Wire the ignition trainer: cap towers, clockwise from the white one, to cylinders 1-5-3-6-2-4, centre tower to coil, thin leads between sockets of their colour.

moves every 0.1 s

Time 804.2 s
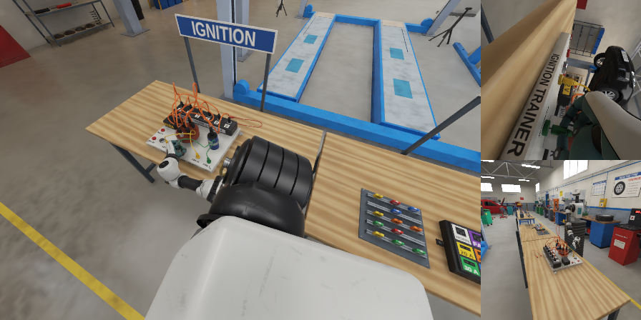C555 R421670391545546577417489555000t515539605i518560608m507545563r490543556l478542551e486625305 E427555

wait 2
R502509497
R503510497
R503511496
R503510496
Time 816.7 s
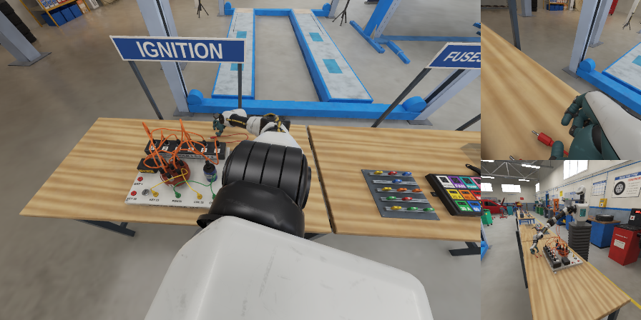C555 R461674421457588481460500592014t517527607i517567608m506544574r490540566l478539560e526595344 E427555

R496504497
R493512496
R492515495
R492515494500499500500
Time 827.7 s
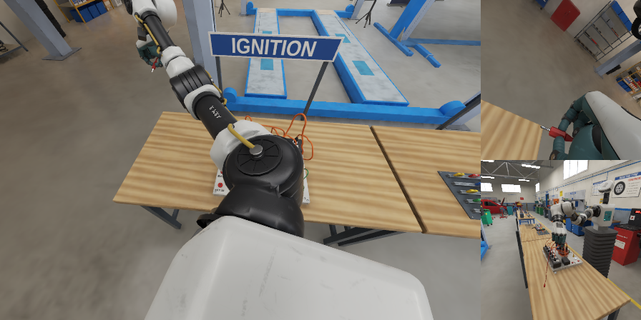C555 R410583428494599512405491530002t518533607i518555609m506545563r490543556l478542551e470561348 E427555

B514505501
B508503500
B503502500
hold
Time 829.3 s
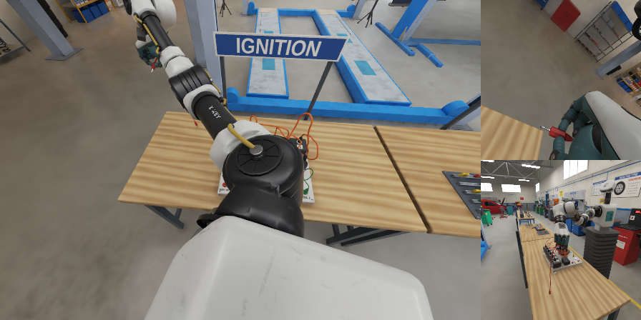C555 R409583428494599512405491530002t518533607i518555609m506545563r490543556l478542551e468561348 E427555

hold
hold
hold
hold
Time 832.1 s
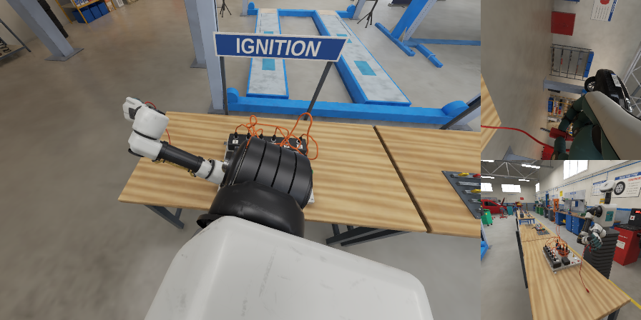C555 R413602374498551586401487505002t516533607i519555608m506545563r490543556l478542551e499624314 E427555

R536529488501509500500
R536529489501509499500
R536528489500509499500t502508495i503487492
R536528490500509499500
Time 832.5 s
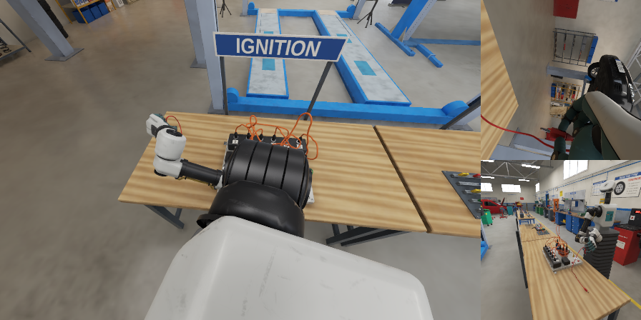C555 R429614370509550586402488518002t516533607i519555608m506545563r490543556l478542551e516627308 E427555

R536528490500508499500t502510494i503486490
R536528490500508498500t502508495i503487491
R536527490500508498500t502510494i503485490
R536528490500507498500i503486491
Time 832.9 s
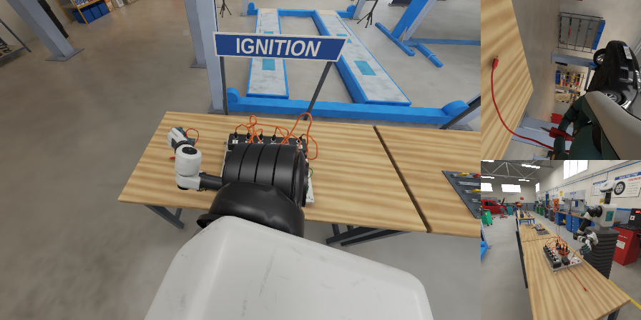C555 R445627366520550584405489529002t517533607i519555608m506545563r490543556l478542551e532625302 E427555

R535529490500506497500t501505497i502490494
R535529490499506497500t501503498i502492495
R535529489499505497500i502491495
R535530490500505496500
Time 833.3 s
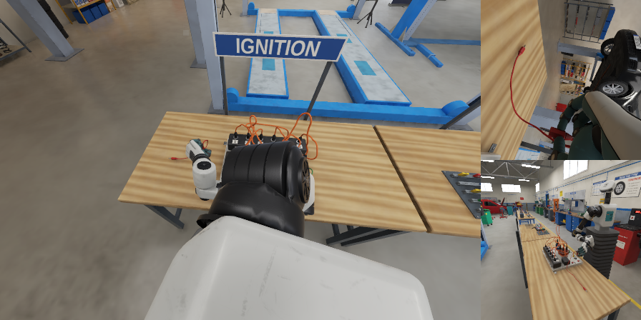C555 R461640362529550582407493537002t517533607i521555609m506545563r490543556l478542551e546621297 E427555

R535530490500504496500
R533531491500503496500
R531531492499503497500
R526529494499502498500
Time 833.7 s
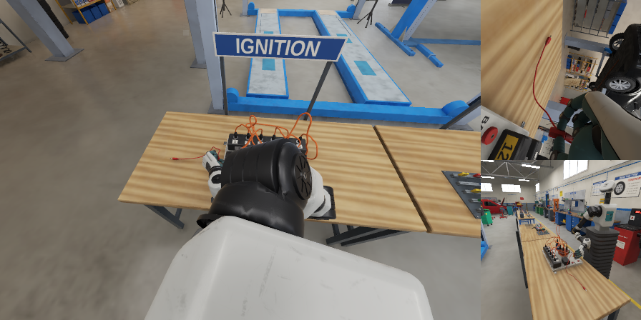C555 R476653359535549580409498542002t517533607i521555609m506545563r490543556l478542551e557615293 E427555

R519525496499501498500
R513520498
R508515499
R504509499
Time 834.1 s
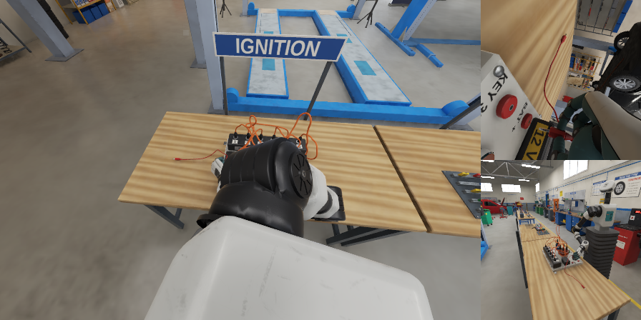C555 R483663358537549579409499543002t517533607i521555609m506545563r490543556l478542551e560613291 E427555

hold
hold
hold
hold
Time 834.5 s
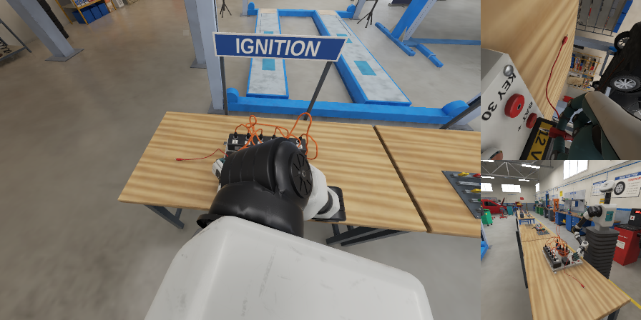C555 R484664358537549579409499543002t517533607i521555609m506545563r490543556l478542551e560613291 E427555

hold
R497498501t502504497
R496499502
hold
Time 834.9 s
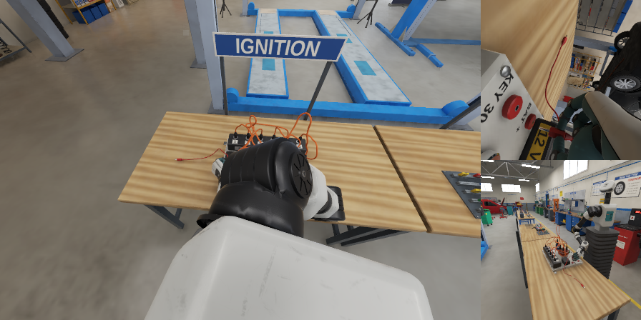C555 R483664358537549579410499543002t518533607i521555609m506545563r490543556l478542551e559613291 E427555

hold
hold
R497502502
R496507504
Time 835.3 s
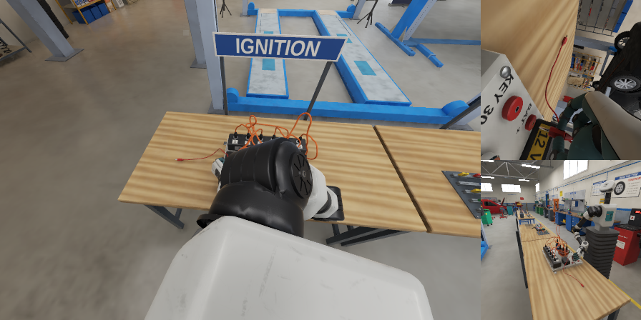C555 R483664359537549579410499543002t518533607i521555609m506545563r490543556l478542551e559614292 E427555

R496507503
R497505501
R499504499
R499503499
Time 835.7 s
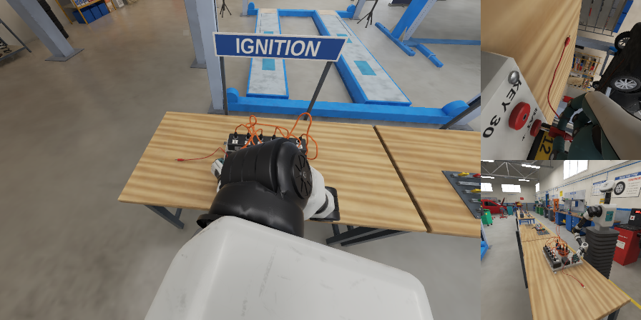C555 R482667360537548579409499543002t518533607i521555609m506545563r490543556l478542551e557615291 E427555

R500503499t502504497i500490493
R500504499t502506497i500488493
Rt503507496i501487492
Rt503509495i501486491
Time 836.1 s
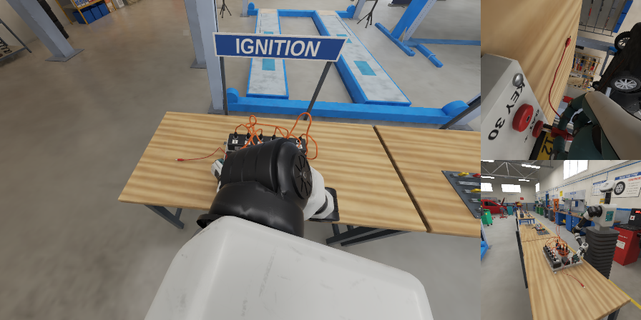C555 R482668360537549579409499542002t518533607i520555609m506545563r490543556l478542551e557615292 E427555

Rt502510494i502486490
Rt502512493i503485490
Ri503485491
hold
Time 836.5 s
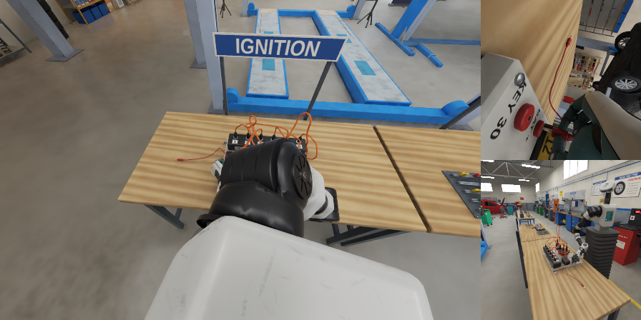C555 R482668360537549579409499542002t519533607i519555608m506545563r490543556l478542551e557615291 E427555

hold
hold
hold
hold
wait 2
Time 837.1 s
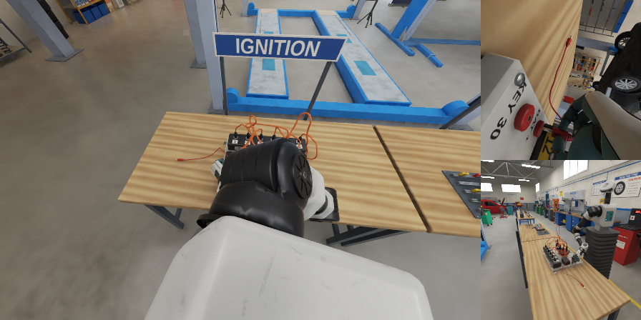C555 R482668360537549579409499542002t519533607i519555608m506545563r490543556l478542551e557615291 E427555

hold
hold
hold
hold
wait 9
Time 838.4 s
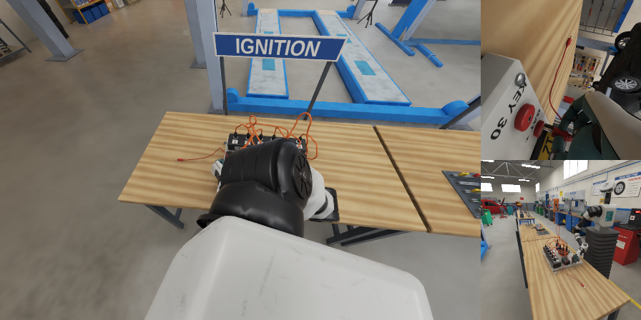C555 R482668360537549579409499542002t519533607i519555608m506545563r490543556l478542551e557615291 E427555

hold
hold
hold
hold
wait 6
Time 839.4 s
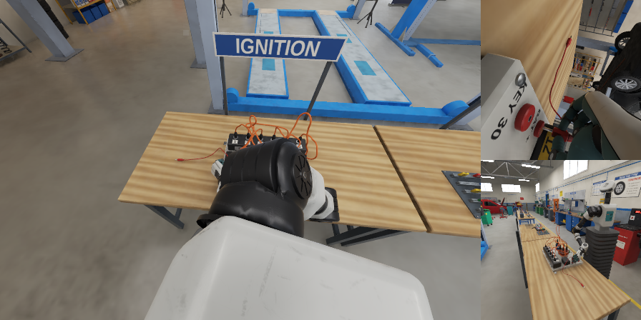C555 R482668360537549579409499542002t519533607i519555608m506545563r490543556l478542551e557615291 E427555

hold
Rt500512493
hold
hold
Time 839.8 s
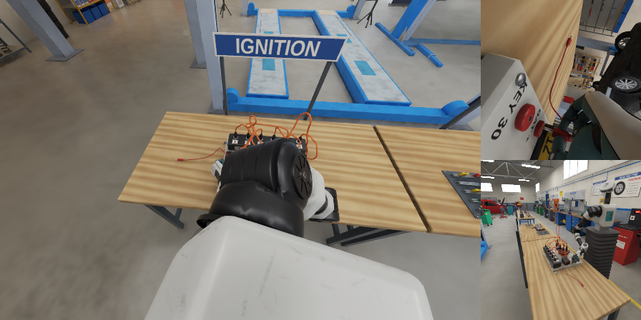C555 R482668360537549579409499542002t519533607i519555608m506545563r490543556l478542551e557615291 E427555

hold
R499497500
R500494499
R500494497t500510494i502487493
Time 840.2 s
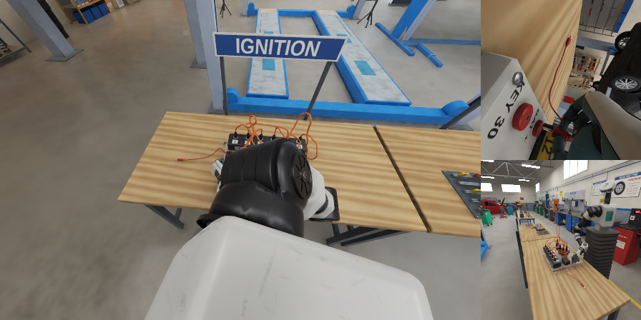C555 R482668360537549579409499543002t519533607i519555608m506545563r490543556l478542551e558615292 E427555

R501497495t500506496i502491495
R500500496t499504497i501492496
R499501498
R499502499
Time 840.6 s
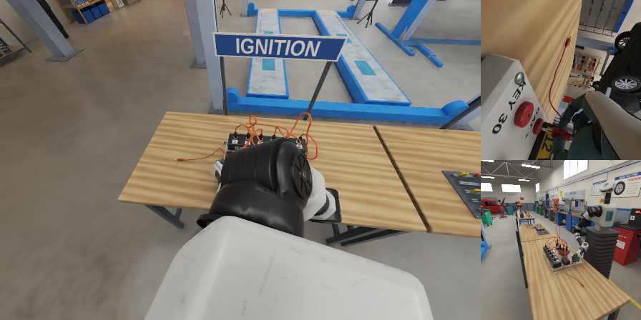C555 R482667358537549579410499543002t518533607i519555609m506545563r490543556l478542551e558615290 E427555

R499502500i501491495
R499502500
R499502500
R499501499
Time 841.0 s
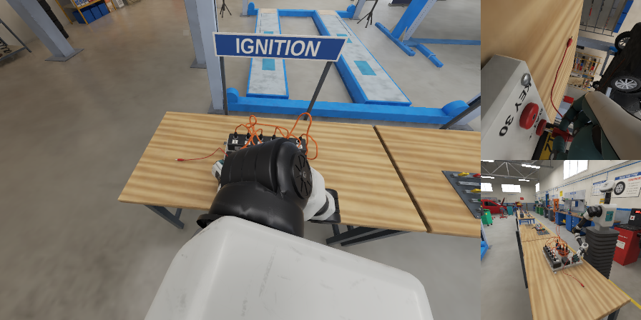C555 R483669359537549579410499543002t518533607i518555609m506545563r490543556l478542551e557615290 E427555

hold
hold
hold
hold
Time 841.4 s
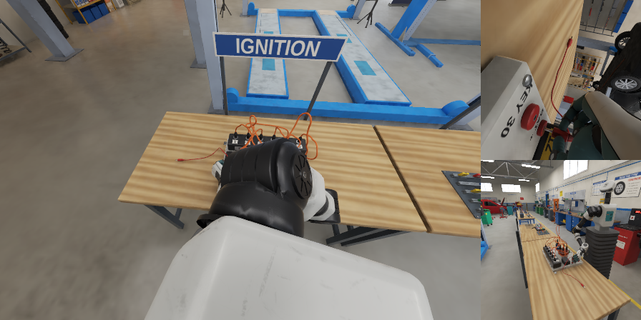C555 R483669359537549579410499543002t518533607i518555609m506545563r490543556l478542551e557615290 E427555

hold
R499500499
hold
hold
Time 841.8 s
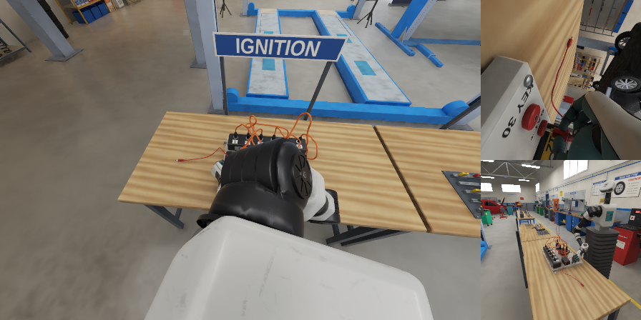C555 R483669358537549579410499543002t518533607i518555609m506545563r490543556l478542551e557616290 E427555

Rt499505496i502490494
R500499500t500507495i503488493
Rt500508495i503487492
R499500499t501514491i504482487m500500501r500500501l501500501
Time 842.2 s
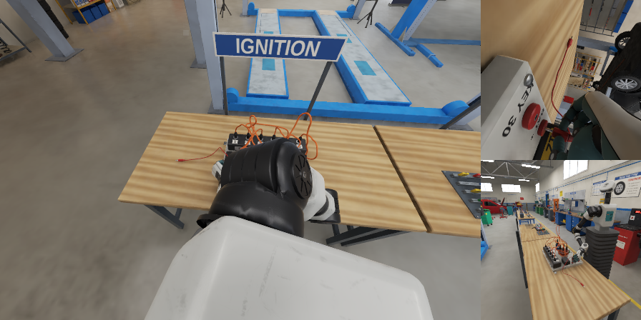C555 R483669359537549579410499543002t518533607i518555609m506545563r490543556l478542551e558615290 E427555

R499501497i504482488
R500503496t501516490i505481486
R500504497t501519487i505478483
R501506498t502522485i506475480r500500499l500500499
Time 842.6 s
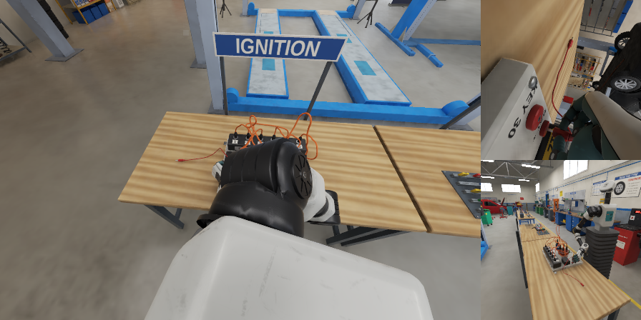C555 R483670358537548579409499542001t518534606i519555609m506545563r490543557l479542552e557616289 E427555

R502507498t503525482i507473476m500500499
R502507497t503527479i508471473
R502508497t504529476i509469469
R502508497
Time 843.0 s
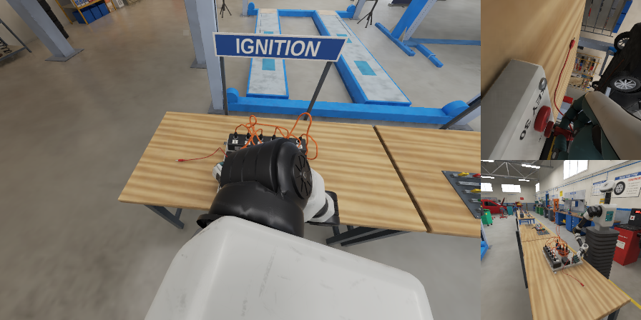C555 R483672358537548580409499542000t516536605i518557609m506545562r490543556l478542551e557616289 E427555

Rt506528477i509468470
hold
hold
R501507497
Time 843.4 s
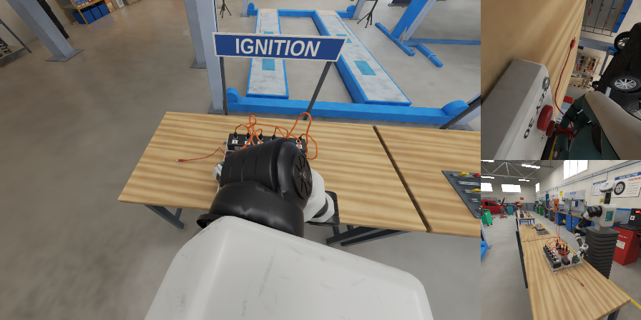C555 R483672358537548580409499542000t516538604i518559608m506545562r490543556l478542551e557616289 E427555

R502508497
R502509497
R502508496
R502507496
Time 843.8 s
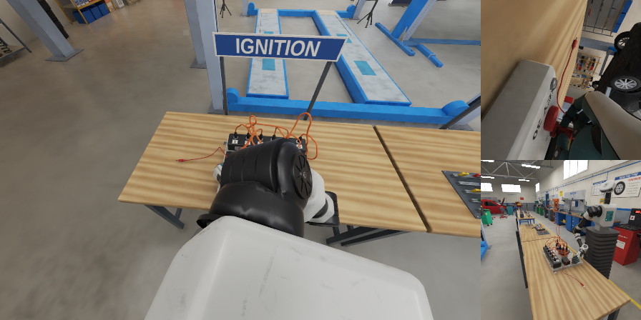C555 R484673358537548580409499542000t515538604i518560608m506545562r490543556l478542551e557616289 E427555

R502508496
R502508496
hold
hold
R501502498t507521486i507471479
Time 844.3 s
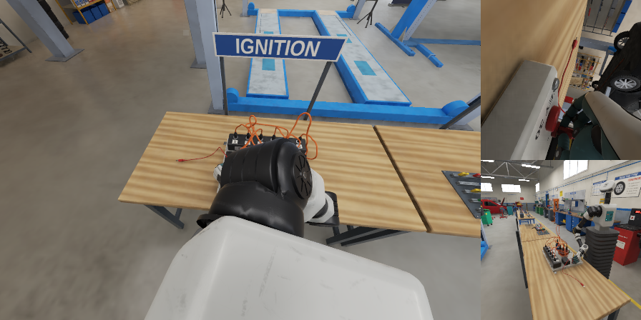C555 R484674358536548580409498542000t514539604i518560608m506545562r490543556l478542551e557616289 E427555

R500498500t502507496i502488495
R499498500t500499500i500501500
R500499499t499498499i500504500
Rt499496500i499506500
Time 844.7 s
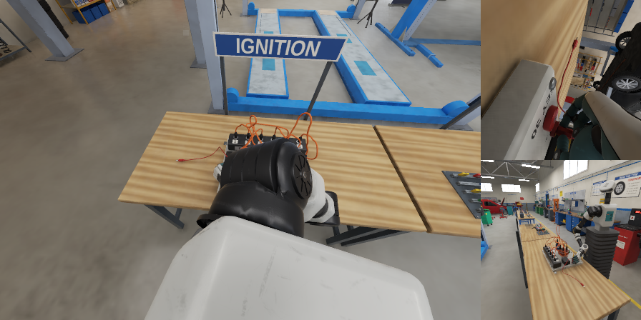C555 R484673358537549579410499543002t514537604i518562609m506545562r490543556l478542551e557616289 E427555

Rt501489501i499508499m500499505r500498504l500498504
Rt502490503i499507499m500499506r500499504l500499503
Rt503494502i500502499m500501507r500498507l501498506
Ri500499500m500500506l501499503
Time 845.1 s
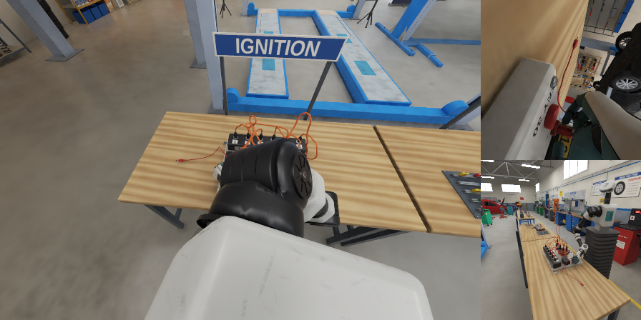C555 R484673358537549579410499543015t516527606i517569608m506544569r490541561l478540555e557616289 E427555

Rm500500503r500500504l500500502
R498498500m500500503r500500502l500500502
Ri500499500m500500504r500500502
Rm500500505
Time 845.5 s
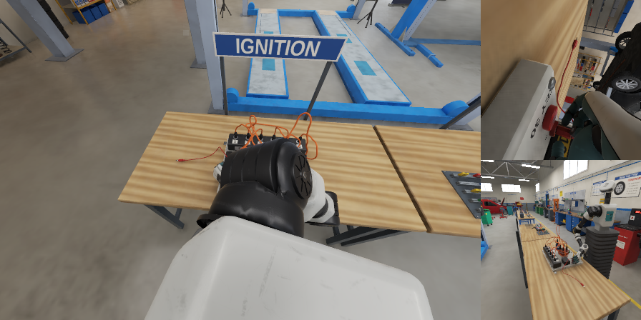C555 R484673358537549579409499543014t517527606i517568608m506544571r490541564l478539558e557616289 E427555

Rm500500505r500500502l501500502
Rm500500505
hold
R498498499
R495495493m500501503
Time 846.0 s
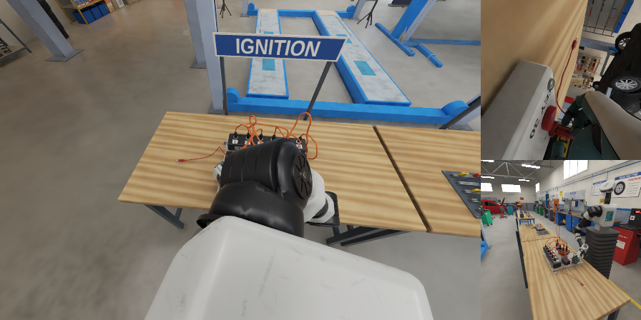C555 R483673357537548579409499542013t517527606i517567608m506543576r490541566l479539560e557616288 E427555

R490490488499501502500
R485484485498502504500m500500499
R481482487495504509500m500500498
R477483494493506516500
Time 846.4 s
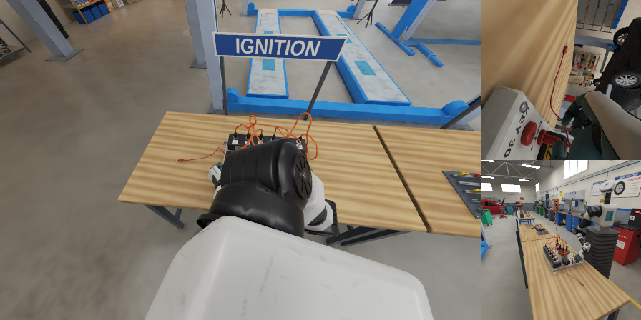C555 R478668352536554576411495545013t517527606i517567608m506543576r490541566l479539560e555618282 E427555

R473486502490508521500m500500498
R470489508487510525500
R467491512486511527500
R465492514486513527500
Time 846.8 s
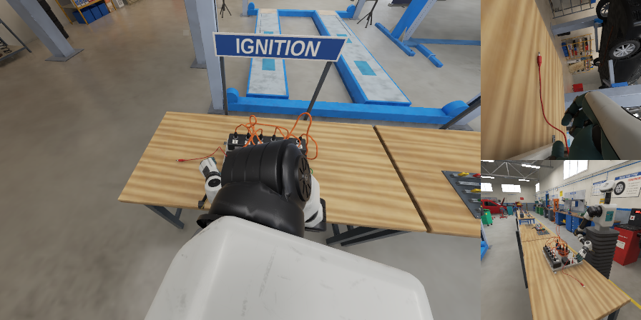C555 R466664354522577560424475560013t517527606i517567608m506543574r490541566l479539560e549622287 E427555

R462494518487515526500
R461497523487516524500
R458500529487518522500
R458503533487520520500
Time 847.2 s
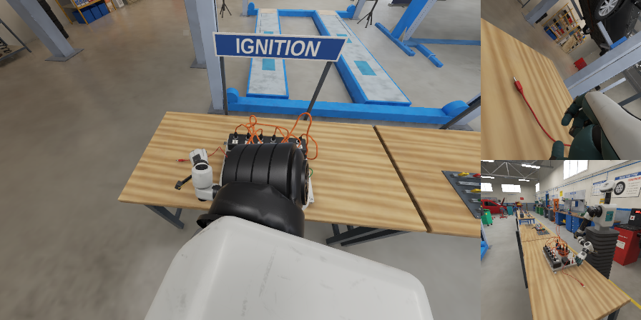C555 R448664363503592540453466581013t517527606i517567608m506543574r490541566l479539560e534626297 E427555

R460505536487520519500
R464507538485518520500
R471506538483515522500
R479504535482512524500
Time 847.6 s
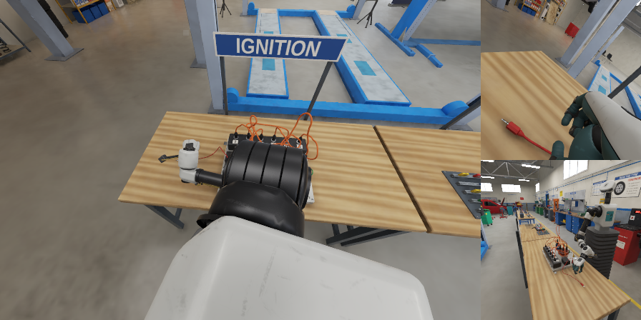C555 R433668378483597519485478596013t517527606i517567608m506543574r490541566l479539560e518626309 E427555

R485503532484510523500
R490505528486508520500
R493507522490506515500
R496510516494504509500
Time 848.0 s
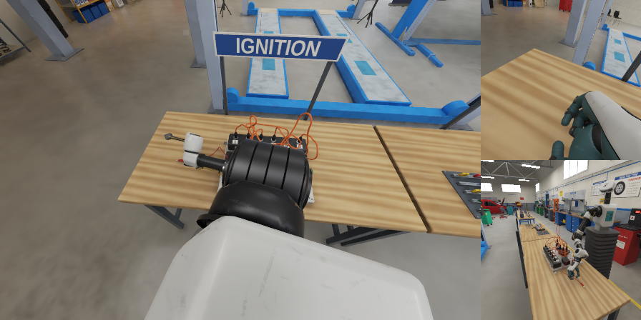C555 R426670390456590503502497600013t517527606i517567608m506543574r490541566l479539560e515621319 E427555

R498510509497502504500
R499504503
hold
R500498499
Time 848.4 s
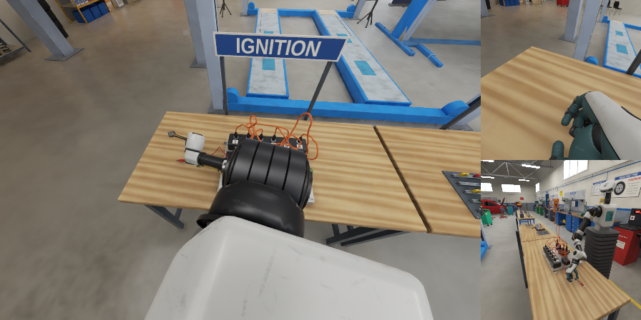C555 R426673393453588501503500600013t517527606i517567608m506543574r490541566l479539560e513621320 E427555

hold
B499504500
B498515500
B497529500
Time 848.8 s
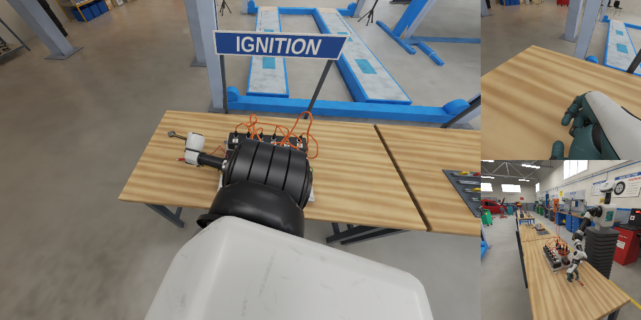C555 R425674391453588501503501600013t517527606i517567608m506543574r490541566l479539560e513621319 E427555

B496536500
B495534499
B497523499
hold
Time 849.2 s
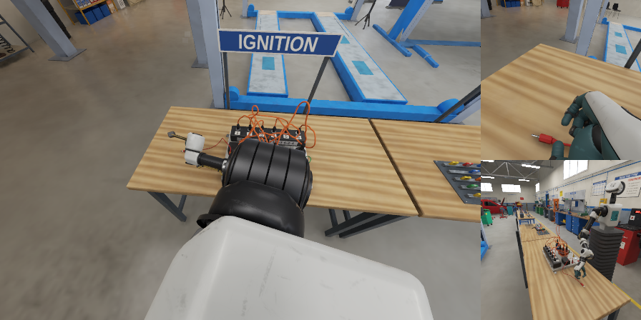C554 R426672395453588502503499600013t517527606i517567608m506543574r490541566l479539560e514621324 E427555

R502504508499500501500
hold
hold
hold
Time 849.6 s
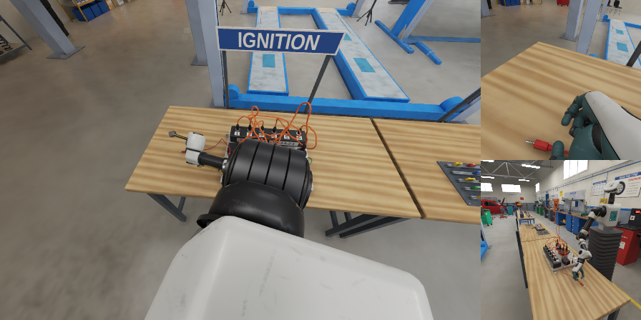C555 R426674392452588501503501600013t517527606i517567608m506543574r490541566l479539560e513621318 E427555

hold
hold
hold
hold
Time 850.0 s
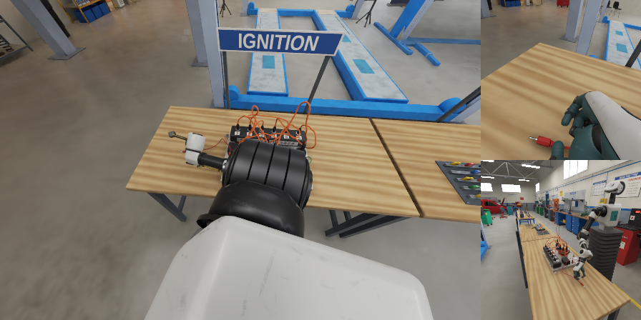C555 R426673393453588501503500600013t517527606i517567608m506543574r490541566l479539560e513621320 E427555

hold
R497504499500498500500
R494509497500496500500
R492514497500494500500
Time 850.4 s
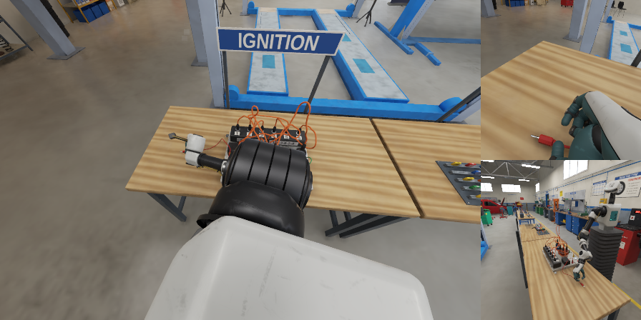C555 R424676392452588499499500600013t517527606i517567608m506543574r490541566l479539560e512621319 E427555

R491515498501494500500
R493514499
R494512499500499499500
R496510498
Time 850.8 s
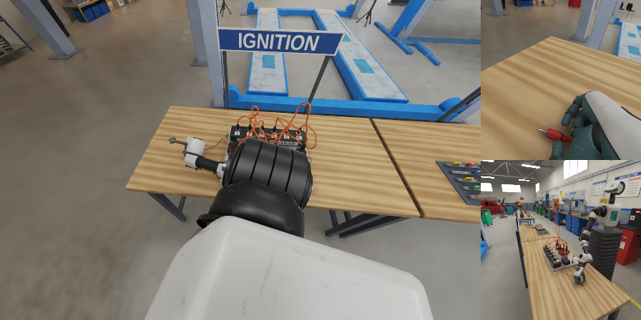C555 R421683392453588497495500600013t517527606i517567608m506543574r490541566l479539560e506622317 E427555

R496506498
R497505498
R498502499
R499501499
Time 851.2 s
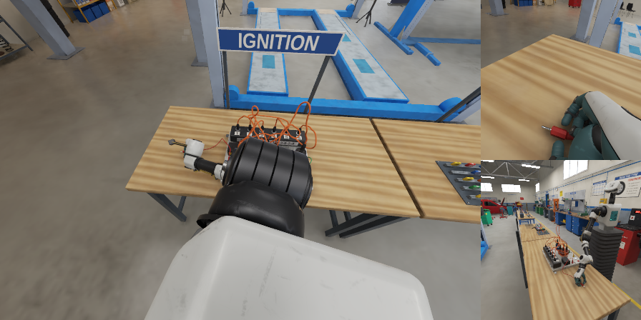C555 R420685392453588497495500600013t517527606i517567608m506543574r490541566l479539560e503623317 E427555

hold
hold
Rt500501500i500499500
R500500499500500500500t500505500i500495500
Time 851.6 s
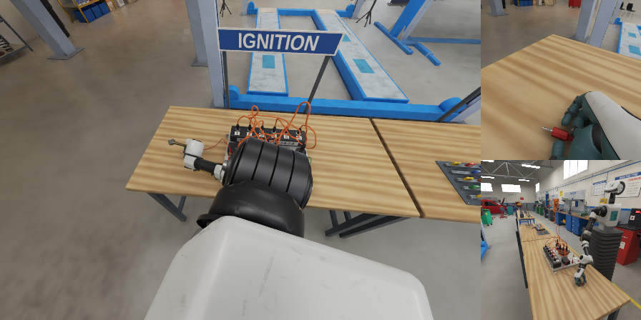C555 R420685392453588497495500600013t517527606i517567608m506543574r490541566l479539560e503623317 E427555

R499500499
R499499499i500495500
Ri501495500
Ri501495500
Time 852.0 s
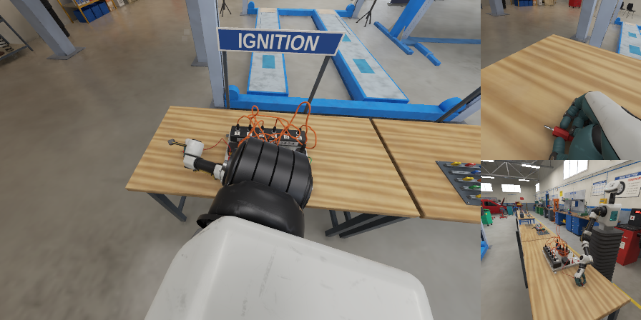C555 R420685392453588497495500600005t517532606i518560608m506543574r490541566l479539560e502623317 E427555

Rt500497500i501495500
Ri500495500
Rt500501500i500498499
R500499499t501508498i501495497m500500498r500500497l500500498
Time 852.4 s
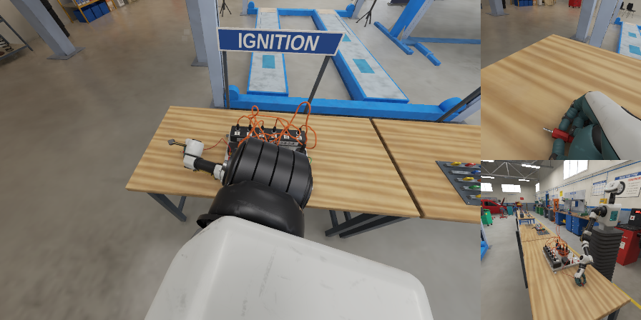C555 R420685392453588497495500600005t517530606i519556608m506543574r490541566l479539560e502623316 E427555

Rt501513495i502492494m500500497
Rt501512495i502490494m500500497r500500497l501500497
Rt501510496i502490495m500500497r500500497
Rt501505498i501494497m500500497r500500497l501501498
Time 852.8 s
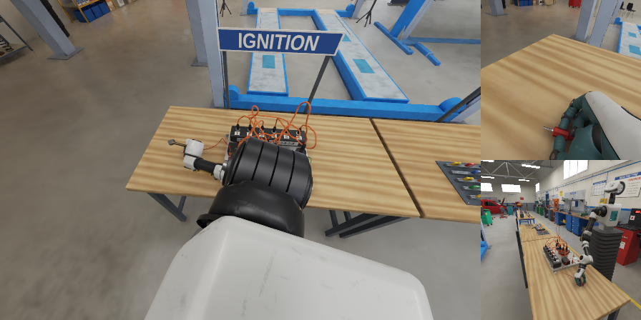C555 R420685392453588497495500600001t518534606i520557608m506543570r490541562l479539556e502623316 E427555

Rt500504499i500495498m500500497r500500497l500500498
Ri499494497m500500497r500500497l500500498
Rm500500497l500500498
Rt501505497i501493496m500500497r500501497l500501498
